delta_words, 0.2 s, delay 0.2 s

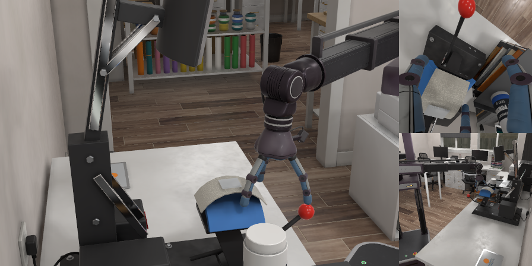R 150 602 1090, -7 99 -7, 19 -6 -98, 142, tips 0 -82 146, 71 41 147, -71 41 147. Camera 872, 0 39 92, 100 1 0

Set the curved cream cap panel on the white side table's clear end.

R left 80 down 1 near 11 tipaway 4 tipright 4 close 3t500506500i495498500m504498500
